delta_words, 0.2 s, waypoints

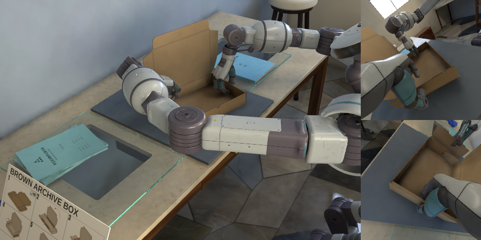R 179 1060 1701, 24 95 19, -76 30 -58, 5, tips 22 49 151, 30 74 152, 6 76 152. L -99 1001 1497, 9 99 7, -79 11 -60, 24, tips 24 -27 134, 25 -89 135, 8 -54 93. Base. Camera 1102, -2 59 81, 100 4 0

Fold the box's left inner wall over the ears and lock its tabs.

R down 6 away 1 tipaway 0 close 5t502523491i500488496m500497499 L right 26 up 5 away 22 tipaway 2 tipright 1 close 1t500500500i500501500m500499501 B500500499
